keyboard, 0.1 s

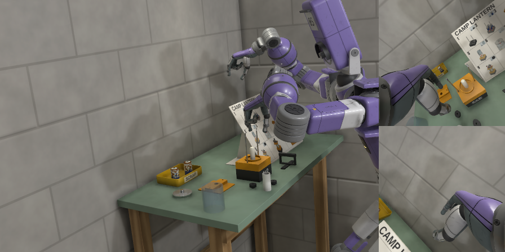R 181 262 1987, -32 94 12, -88 -34 33, 28, tips 16 17 124, 15 77 126, 6 44 74, -10 40 66. L 210 421 1616, -2 100 0, 81 2 -59, 28, tips 15 -17 125, 15 -76 126, 6 -44 74, -10 -40 66. Base. Camera 643, -2 23 97, 99 11 0

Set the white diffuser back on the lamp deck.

R> x1 L> d3 f19 s14 x1
